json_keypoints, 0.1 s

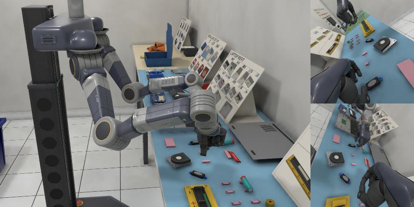R 459 -470 113, 1 0 -100, 50 87 1, 0, tips 18 40 106, 19 50 107, 7 45 63, -10 43 56, -22 42 51. L 510 -193 34, 1 -9 -100, -16 98 -9, 15, tips 17 -26 107, 17 -68 108, 6 -43 74, -10 -40 66, -22 -39 60. Base. Camera 219 -1321 620, 9 93 -36, 100 -10 0
{"right": {"points": [458.2, -469.9, 233.1, 454.2, -478.2, 113.0, 464.1, -460.8, 113.2], "thumb": [17.6, 40.3, 106.0], "index": [19.4, 50.0, 107.1], "middle": [6.6, 45.0, 62.7], "ring": [-9.8, 43.1, 56.3], "little": [-21.8, 42.0, 51.0]}, "left": {"points": [509.1, -183.2, 153.1, 507.2, -176.2, 32.1, 512.9, -210.6, 35.0], "thumb": [17.3, -25.8, 106.9], "index": [17.2, -68.3, 108.0], "middle": [6.5, -43.4, 73.8], "ring": [-9.8, -40.2, 65.8], "little": [-21.7, -38.8, 59.6]}, "base": [0.0, 0.0, 0.000]}

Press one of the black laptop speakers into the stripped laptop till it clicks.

{"right": {"points": [458.2, -470.1, 233.0, 454.2, -478.3, 112.9, 464.1, -460.9, 113.1], "thumb": [20.4, 56.0, 95.3], "index": [23.3, 35.6, 96.5], "middle": [6.6, 45.0, 63.2], "ring": [-9.9, 43.3, 56.2], "little": [-21.5, 42.0, 50.9]}, "left": {"points": [502.7, -183.6, 147.2, 500.8, -176.8, 26.2, 506.5, -210.9, 29.1], "thumb": [16.9, -25.8, 107.2], "index": [16.6, -67.8, 107.9], "middle": [6.5, -43.4, 73.9], "ring": [-9.9, -40.7, 65.2], "little": [-21.3, -39.2, 59.3]}}
